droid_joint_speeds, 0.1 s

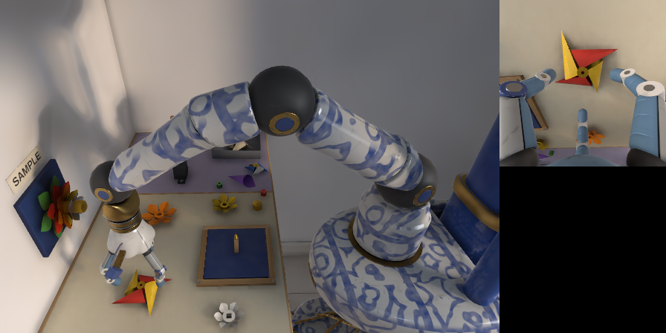R joints -13 48 -21 82 19 54 26, 603 1 46, -1 0 -100, 79 -62 -1, 90, tips 0 -53 147, 46 27 146, -46 27 147. Torso joints 481. Base. Camera 413 467 660, -8 -80 -59, -100 10 0

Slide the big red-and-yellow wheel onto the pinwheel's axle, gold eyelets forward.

[0.03, 0.14, 0.05, 0.01, 0.04, -0.16, -0.02, 0.37, 0.000, 0.000, 0.000, 0.000, 0.000, 0.000, 0.000, 0.000, 0.000, 0.000, 0.000, 0.000, 0.00]
